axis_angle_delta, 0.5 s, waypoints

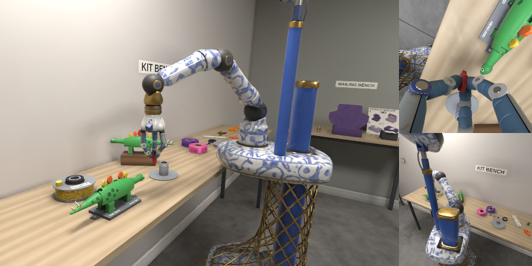R 417 433 164, -2 0 -100, 96 -28 -2, 0, tips 0 -14 145, 5 2 146, -5 2 145. Base. Camera 85 1266 434, 19 -96 -20, -98 -20 6

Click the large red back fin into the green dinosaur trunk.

gripper: 4.2; thumb: 0.0 2.9 -2.1; index: -3.7 -2.0 -3.9; middle: 3.6 -2.0 -3.9
base: 2.7 9.9 0.0
